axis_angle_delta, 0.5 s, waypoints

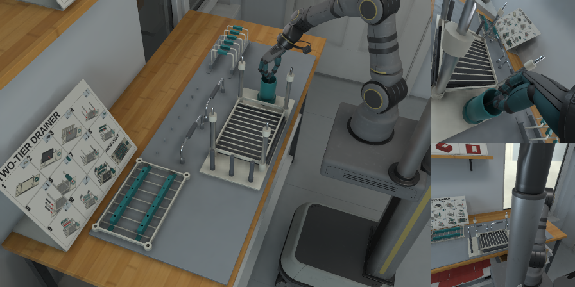R 436 -101 136, -1 3 -100, 77 64 1, 6, tips 12 29 105, 21 47 106, 5 48 105. Base. Camera 158 1127 1141, 25 -63 -74, -93 -36 0

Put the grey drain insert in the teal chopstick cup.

position: 0.0 0.0 -0.3; rotation: -0.89 -0.46 -0.04 0.1; gripper: 2.0; thumb: 0.0 -0.8 0.0; index: 0.0 0.9 0.0; middle: 0.0 0.8 0.0
base: 0.0 0.0 0.0
